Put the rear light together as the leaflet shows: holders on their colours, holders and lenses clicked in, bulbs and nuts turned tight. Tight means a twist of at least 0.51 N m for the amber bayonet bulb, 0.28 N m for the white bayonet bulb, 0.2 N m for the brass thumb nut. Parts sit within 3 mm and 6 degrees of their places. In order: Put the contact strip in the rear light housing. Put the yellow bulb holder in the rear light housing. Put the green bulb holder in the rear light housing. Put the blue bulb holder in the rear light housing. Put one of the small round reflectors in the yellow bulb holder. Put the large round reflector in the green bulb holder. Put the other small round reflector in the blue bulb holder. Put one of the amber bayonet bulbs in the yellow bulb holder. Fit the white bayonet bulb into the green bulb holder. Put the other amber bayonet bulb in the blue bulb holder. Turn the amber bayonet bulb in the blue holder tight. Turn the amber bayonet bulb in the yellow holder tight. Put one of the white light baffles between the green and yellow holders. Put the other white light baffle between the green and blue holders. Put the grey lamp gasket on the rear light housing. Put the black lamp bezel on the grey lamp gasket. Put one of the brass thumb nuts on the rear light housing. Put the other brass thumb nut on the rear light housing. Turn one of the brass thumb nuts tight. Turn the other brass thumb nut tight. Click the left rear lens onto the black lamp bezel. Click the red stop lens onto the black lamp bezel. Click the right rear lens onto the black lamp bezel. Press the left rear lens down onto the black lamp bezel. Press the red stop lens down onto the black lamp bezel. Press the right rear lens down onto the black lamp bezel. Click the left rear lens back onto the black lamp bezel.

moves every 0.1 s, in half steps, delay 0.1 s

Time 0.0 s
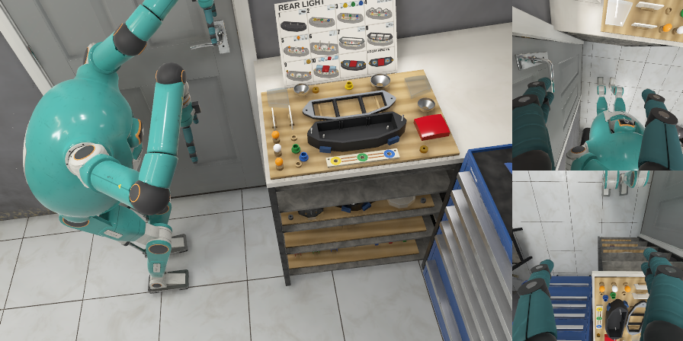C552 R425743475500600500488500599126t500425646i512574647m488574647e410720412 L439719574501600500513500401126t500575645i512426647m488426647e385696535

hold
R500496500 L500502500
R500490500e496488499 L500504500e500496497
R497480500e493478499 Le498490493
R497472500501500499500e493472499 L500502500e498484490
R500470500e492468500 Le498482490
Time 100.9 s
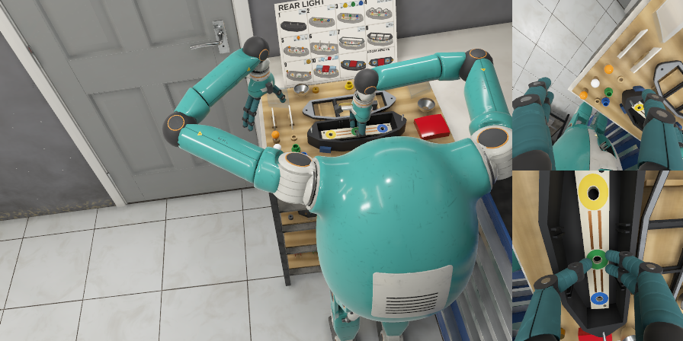C552 R550789513496599513494487599018t500483644i512519646m488519646e626730509 L477755510500600500573500568126t500576646i512426647m488426647e425715459

Rm500477489
Rt500520490i500484494m500484493
R500498503497502500500t500503498i500497498m500497498
R500496503t500491501i500507500m500507500
Rt500488502i500509501m500509501
R500496500t500488502m500511502
Rt500495500i500507501m500510501
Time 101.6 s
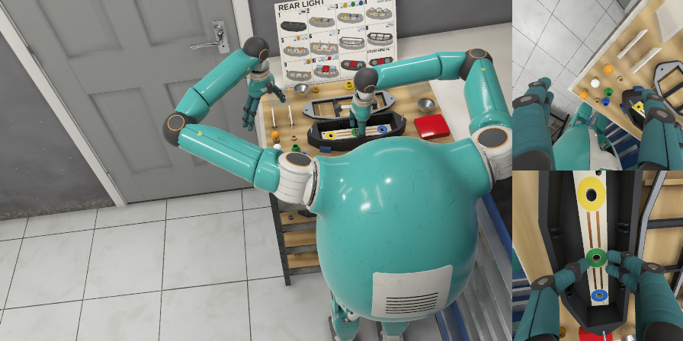C552 R550788513496599512495487599027t500477645i512522646m488520646e626730509 L477755510500600500573500568126t500576646i512426647m488426647e425715459

Rt500499500i500505501m500508501
hold
Ri500504501m500507501
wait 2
R500484503
R500466500
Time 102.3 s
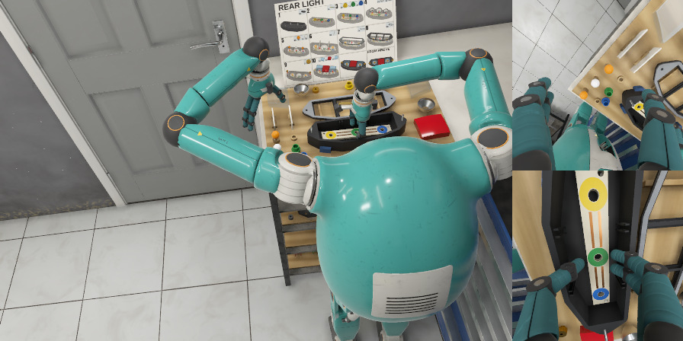C552 R550788512496599512495488599038t500472646i512527647m488526646e626730509 L477755509500600500573500568126t500576646i512426647m488426647e425715459

R500458494i500500499m500502500
R501460493i500498500m500497500
R501476496m500495500
Ri500498500
R500500500
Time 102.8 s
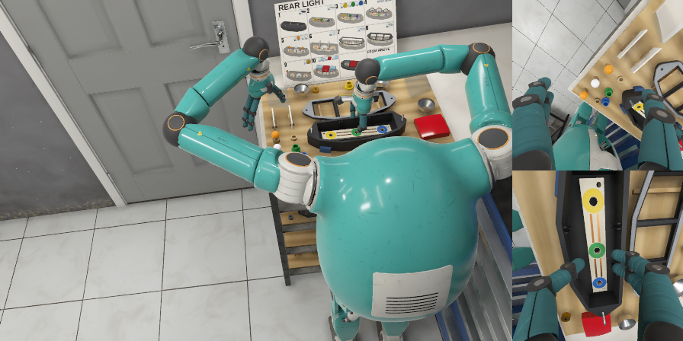C552 R550779512496599512495487599039t500472646i512528647m488529647e626725509 L477755510500600500573500568126t500576646i512426647m488426647e425715459

hold
hold
Re501474499
Re500442497
R500500500e497424492
Re493422490
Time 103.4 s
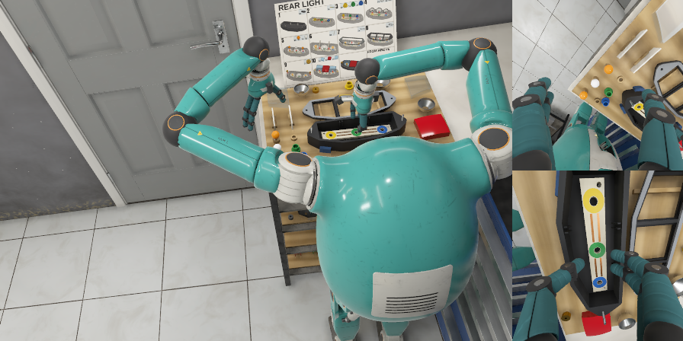C552 R550779512496599512495487599038t500472646i512527647m488526647e626718509 L477755510500600500573500568126t500576646i512426647m488426647e425715459

Re488420486
Re485426484
Re479424478
Re475430477
R500502500500498500500e471434476
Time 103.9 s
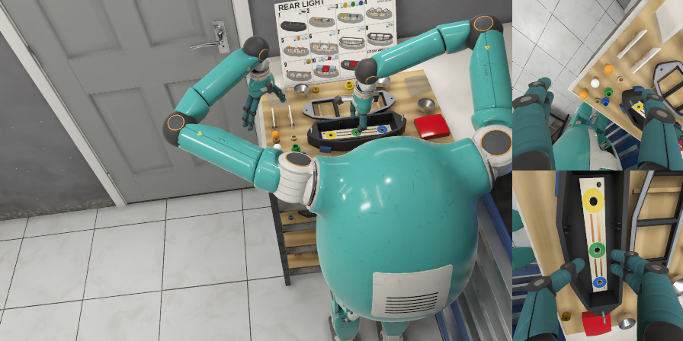C552 R550779512496599512495487599038t500472646i512527647m488526647e623697504 L477755510500600500573500568126t500576646i512426647m488426647e425715459

Re468438473
R501500499e464438469
R500500500500510500500t500508500i500492500m500491500e461450472
R493504502499528499500t500512500i500488500m500488500e466478487
R483502503496546499500t500506499i500497499m500497499
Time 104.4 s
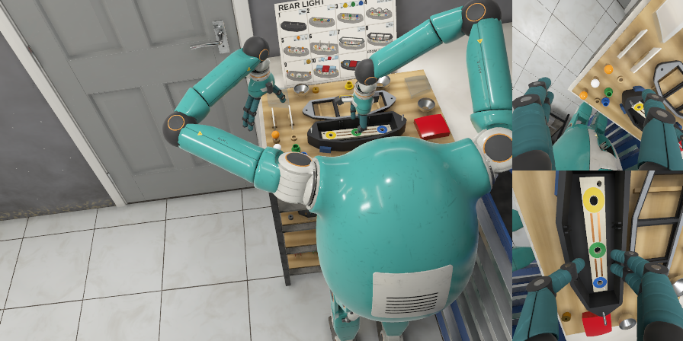C552 R550779511496599512497487599035t500473646i512525647m488525647e614681497 L477755510500600500573500568126t500576646i512426647m488426647e425715459

R479506502493566499500t500513495i500489497m500489496
R473506502493578502500t500503499i500498499m500498499e452502496
R472508504493584502500t500512496i500490497m500489497e452500493
R472508504493584502500t500519491i500484494m500483494e459502494
R473510502494584503500t500497502i500502501m500501501e459504494
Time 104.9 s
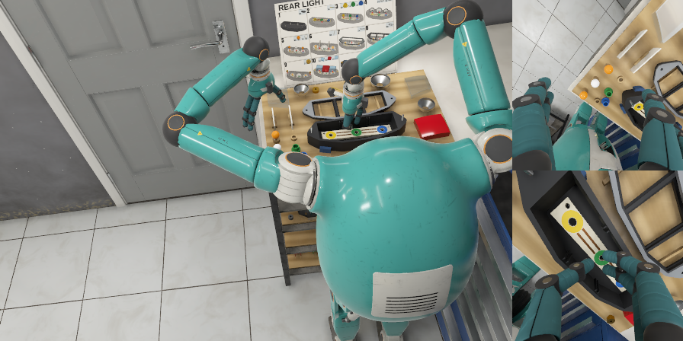C552 R544781512502600507556493582010t500487643i512514645m488514645e603680496 L477755510500600500573500568126t500576646i512426647m488426647e425715459

R473508502496584504500t500503500i500496500m500497500e467502494
R473506502496584504500t500489506i500507504m500508504e471500492
R479512502497572506500t500493503e473502494
R484522502499552504500i500505502e479506496
R490522502499530504500e486508500
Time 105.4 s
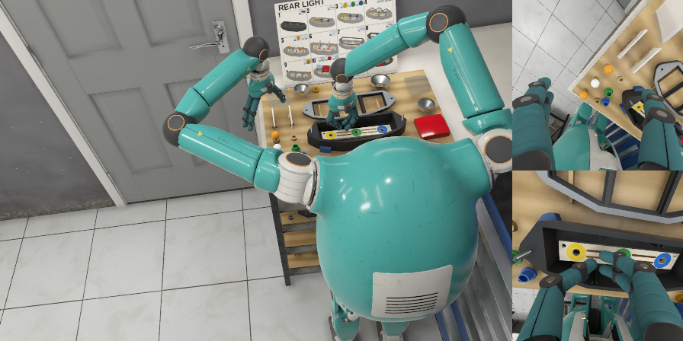C552 R537783513501600501598498520006t500488644i512511646m488511646e593681494 L477755510500600500573500568126t500576646i512426647m488426647e425715459

R494510500499512501500
R500506500m500501500
R500498500
hold
hold
